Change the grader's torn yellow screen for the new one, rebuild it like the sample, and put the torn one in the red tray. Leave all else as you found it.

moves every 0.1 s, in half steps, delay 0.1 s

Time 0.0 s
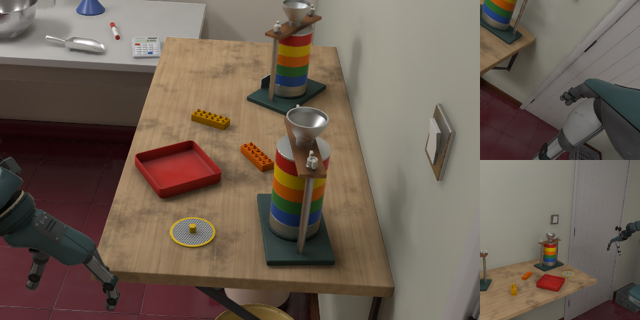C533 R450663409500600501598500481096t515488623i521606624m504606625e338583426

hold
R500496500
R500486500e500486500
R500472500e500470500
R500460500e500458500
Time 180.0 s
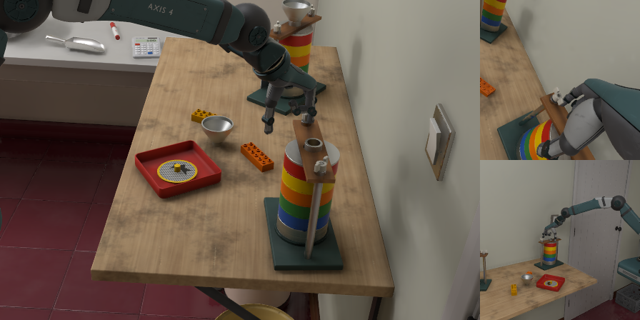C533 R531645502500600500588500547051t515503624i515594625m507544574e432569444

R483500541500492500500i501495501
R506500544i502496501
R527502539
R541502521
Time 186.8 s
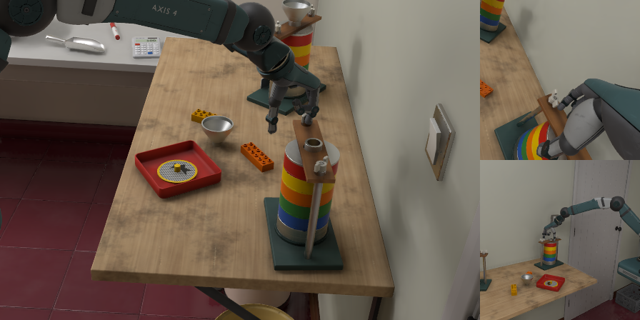C533 R534644502500600500588500547045t515503624i516582626m507544574e434571445

R473468545500492500500i499516500
R462494571500488500500t500495500i499509499
R454512585500484500500i500503499
R449530592500482500500
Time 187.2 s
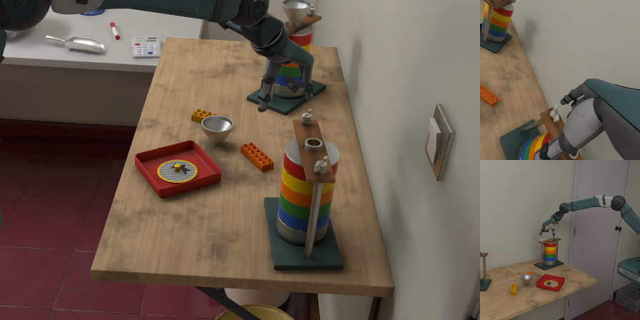C533 R529637511500600500586500551063t515494624i515599626m507544574e432570447

R450540590500484500500
R451550588500484500500
R454554587500484500500
R454556587500486500500
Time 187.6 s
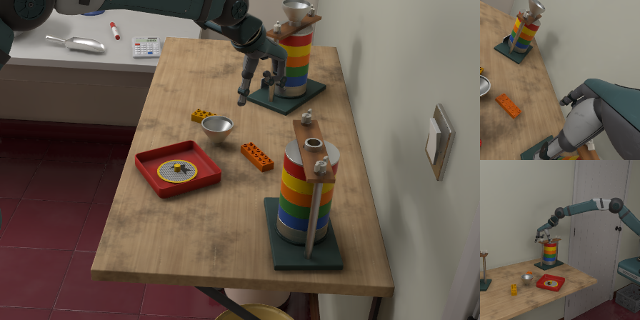C533 R520645529500600500579500561062t515493624i515596626m507544574e431574455

R454558585502486501500
R454558585503486499500
R457558584500486500500
R457558584500486500500
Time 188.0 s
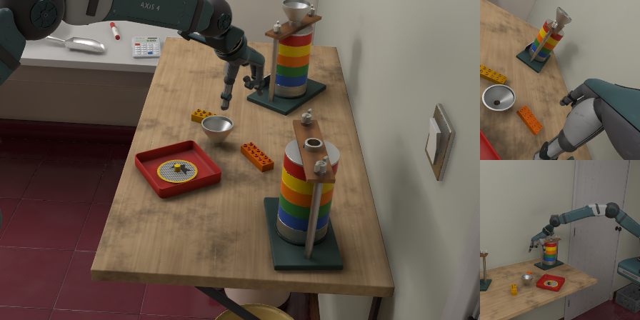C533 R511657547500600500572500569062t515493624i515596626m507544574e431581465

R458560582502488501500
R458558580503488499500
R463554574501488498500
R474546552500492500500
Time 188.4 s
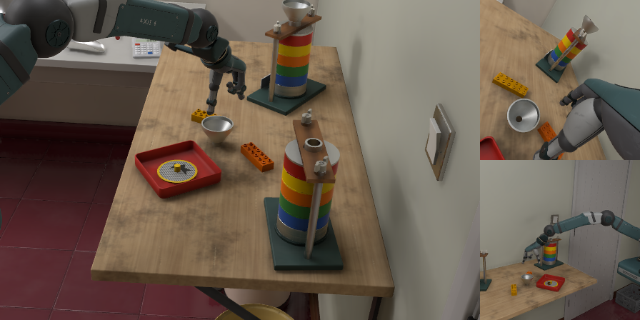C533 R502670564500600500565500576062t515493624i515596626m507544574e431593475

R483538530
R493520512
hold
hold
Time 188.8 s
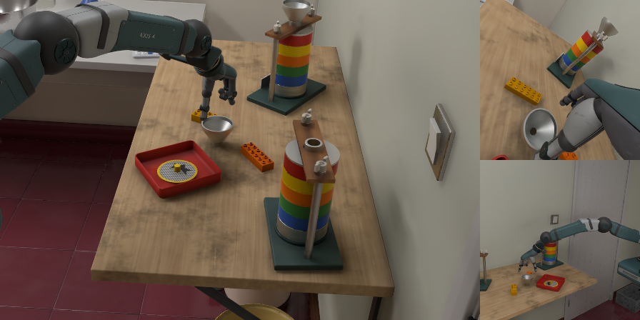C533 R499678572499600500562501578062t515493624i515596626m507544574e431602480

hold
hold
R498514499
R498528499
R498540499
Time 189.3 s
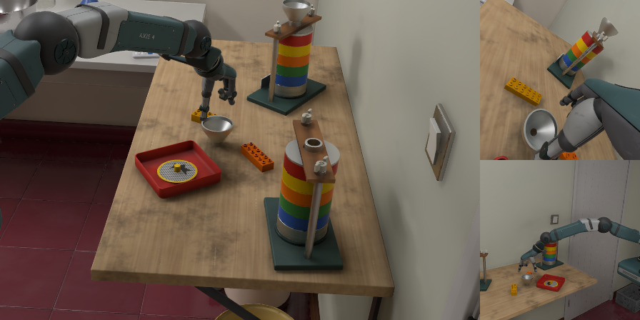C533 R499678572500600500562500578062t515493624i515596626m507544574e431602480

R498542499
R498536499
R500524500t500506500i500500499
R500516500t500511499i500494499
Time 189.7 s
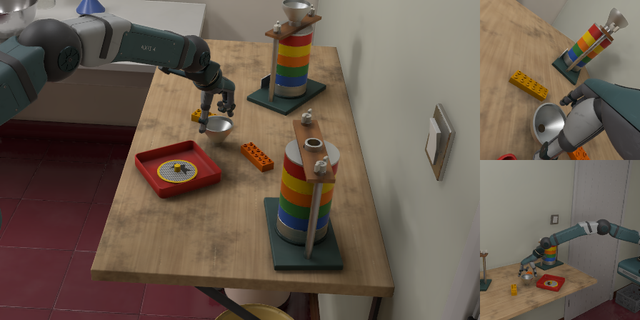C533 R498686572500600500562500578062t515493624i515596626m507544574e432605481

R500508500t500512496
R500502500t500509493i500496498
Rt500504496i499496494
R500500500t500502503i500499501
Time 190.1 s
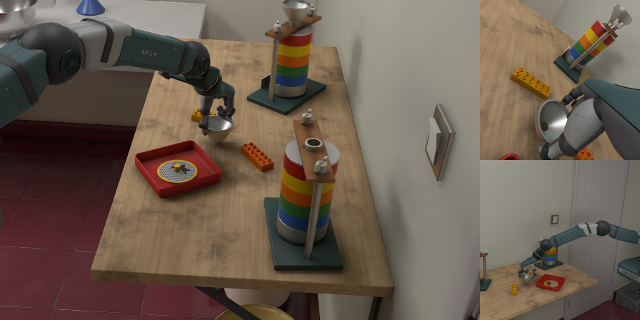C533 R498689572500600500562500578047t515505621i515591626m507544574e432607481

Rt500505505i500495502m500500497
Rt500509504i501492504
Rm500500497
Rt500510497i500490500m500500497
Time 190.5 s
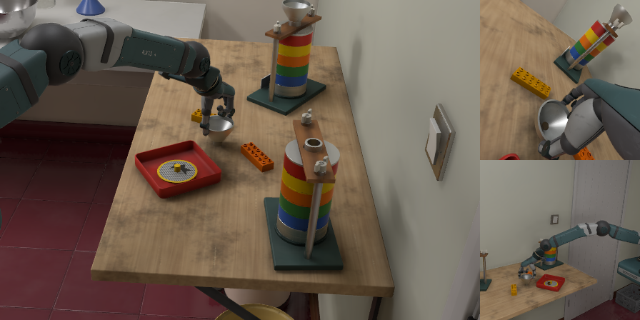C533 R498689572500600500562500578046t515506624i515591626m507544572e432607481

Ri500490500m500500497
Rm500500497
Rt500507498i501491501m500500497
hold
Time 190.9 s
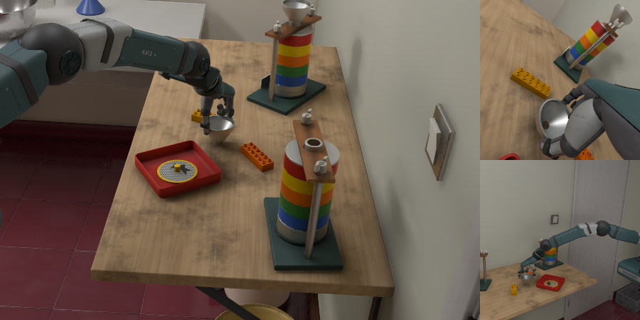C533 R498689572500600500562500578044t515510623i515593626m507544568e432607481

Rt500505499i501489501m500500497
hold
hold
Ri500488501m500501498
hold
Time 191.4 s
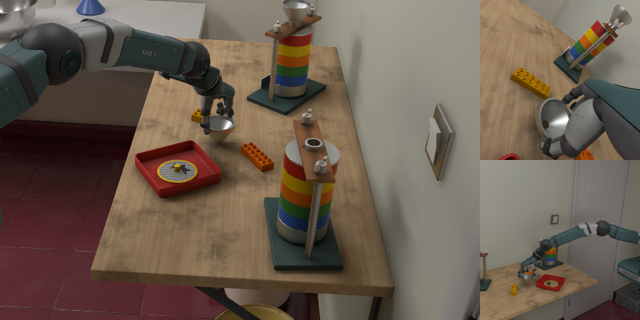C533 R498689572500600500562500578044t516510623i515593626m507544564e432607481

hold
R500486500
R499470497
R501446483
R504432465500504500500
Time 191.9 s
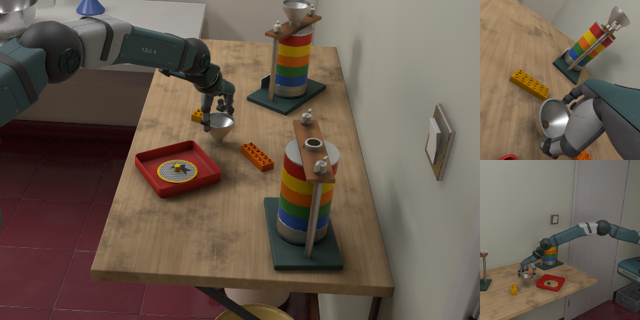C533 R498686572500600500562500578044t516510623i515593626m507545563e432605481

R510422444500506500500t499505498
R515426426500508500500
R523432417500510500500
R529436413500512500500
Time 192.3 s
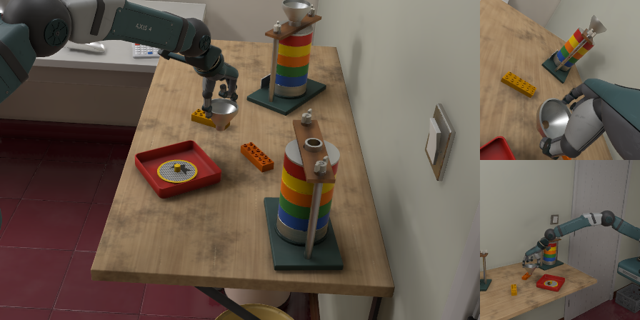C533 R500671561500600500565500576044t516510622i515594626m507545563e430590473

R534438412499514502500
R536440411499514502500
R536442411499514502500
R537442409500514500500
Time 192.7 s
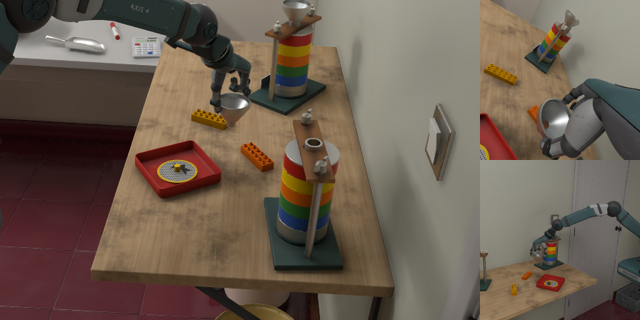C533 R506658543500600501572499569044t515510622i515594626m507545563e428577462

R536442411500514500500
R536442411497514501500
R539442410497514501500
R539442410500516500500
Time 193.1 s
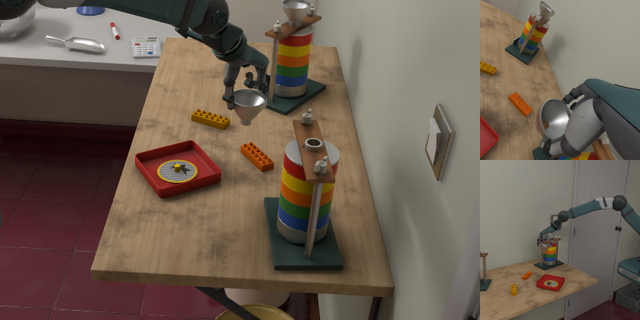C533 R513646525500600501579500561044t515510622i515594626m507545563e426568452

R541442411500516500500
R545444412500516500500
R554452416500516500500
R565460421500516500500
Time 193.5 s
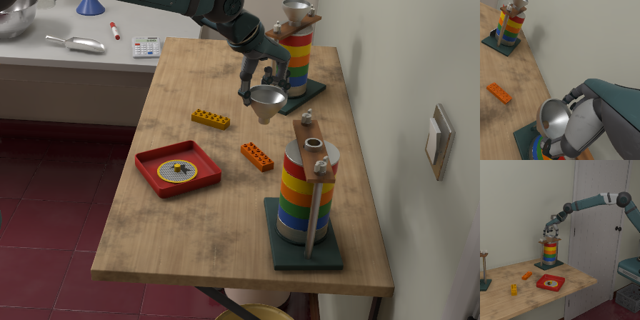C533 R521635507500600501586500552044t515510622i515594626m507545563e425563444

R577478432499516502500
R583494445500514500500
R565512464500508500500t498504499i501489501
R539520479500504500500
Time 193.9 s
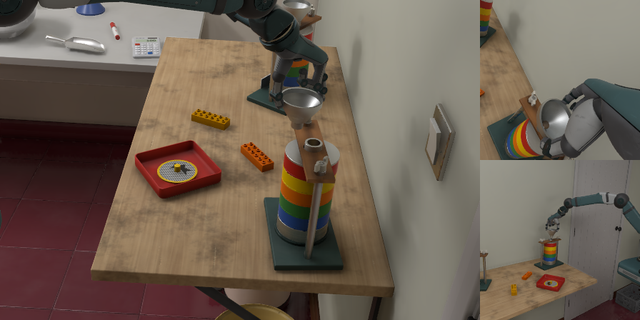C533 R536629493500600500591500541044t515510622i515594626m507545563e432567440

R517514490
R506504496501500498500
R501500498
hold
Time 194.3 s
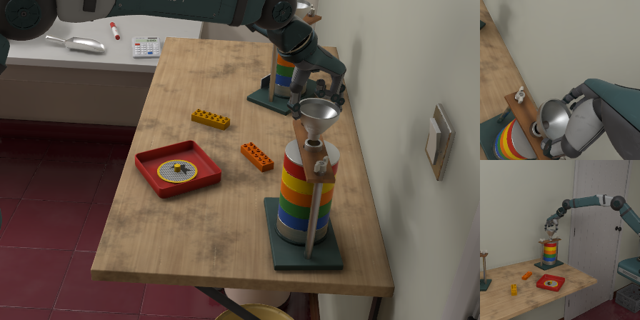C533 R541632491500600500592500539044t514510622i516594626m507545563e436570441

R501500498500500500500
R503508499t501504499
R502514501
R502518501
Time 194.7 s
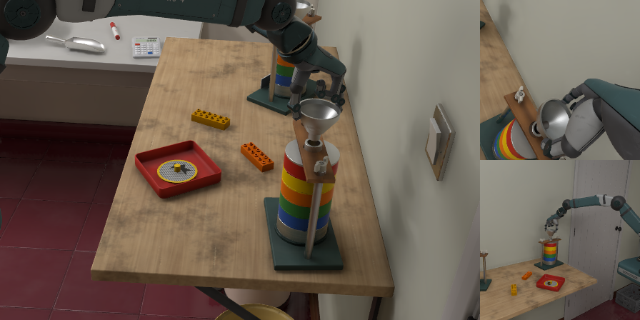C533 R542632490500600500592500539044t514510622i516594626m507545563e436570441

R500516500
R498520499
R498522499
R500516500
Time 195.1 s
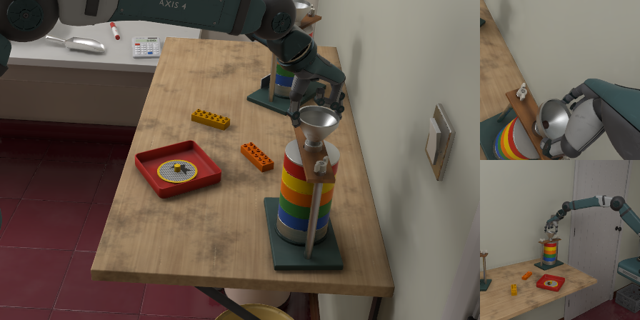C533 R542636490500600500592500539044t515510622i516593626m507545563e436571441

hold
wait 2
Rt500503500i500494501
Rt499500500i500499500
Rt500498501i500502500
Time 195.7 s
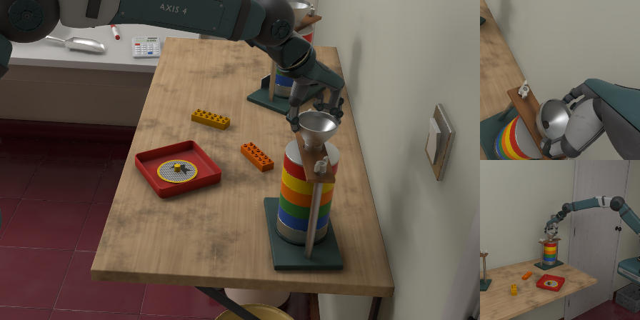C533 R542638491500600500592500539045t515510622i516594626m507545563e436571441

Rt500496501i500504500
Rt499489502i500506499m500499503
Rt500488502i500505500m500499506
Rt500490501i499502500
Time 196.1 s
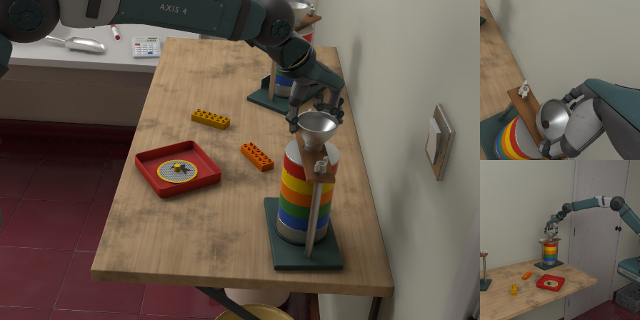C533 R542638491500600500592500539052t515504624i516598625m507544563e436571441

Rm500500506
Rm500500506
hold
R500492500t500499500
